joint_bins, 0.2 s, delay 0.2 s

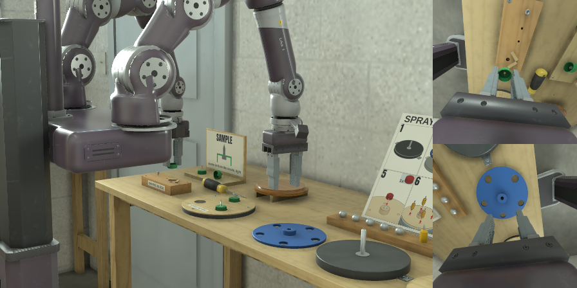R joints 8 35 12 116 0 17 -90, 403 -236 128, 0 0 -100, -99 14 0, 48. L joints 11 25 41 95 0 19 -100, 402 254 96, 0 0 -100, 100 1 0, 29. Torso joints 826. Base. Camera -526 -1237 447, 58 80 -17, 81 -59 1

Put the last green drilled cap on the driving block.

128 128 128 128 128 128 128 131 132 141 130 119 128 122 124 62 128 128 128 128
